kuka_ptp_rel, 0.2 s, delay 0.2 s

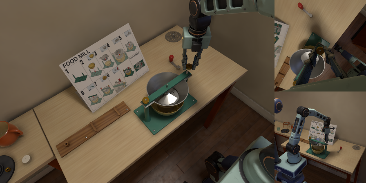R joints 14 20 -6 103 2 56 -156, 474 -154 234, 1 -1 -100, -70 -71 0, 28. Torso joints 374. Base. Camera 164 343 850, 48 -31 -82, -64 -76 -8

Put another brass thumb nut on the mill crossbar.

PTP_REL {A1 -0.04, A2 0.05, A3 -0.02, A4 -0.05, A5 0.00, A6 0.02, A7 0.03}
GRIP(1.3)
